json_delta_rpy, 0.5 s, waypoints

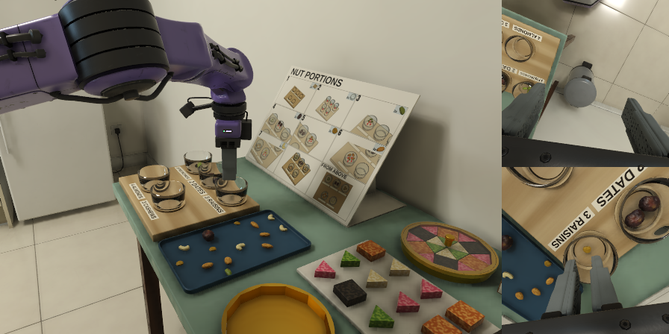R 589 -246 90, 1 0 -100, 69 72 0, 17. L 492 109 303, 0 0 -100, 0 100 0, 94. Base. Camera 138 -781 413, 63 66 -41, 73 -68 3

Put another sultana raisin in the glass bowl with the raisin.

{"right": {"position": {"x": -113.9, "y": -88.2, "z": -2.6}, "rotation": {"roll": 0.3, "pitch": 0.2, "yaw": 12.4}, "grip": 0.28}, "left": {"position": {"x": -0.1, "y": -0.3, "z": 0.2}}}
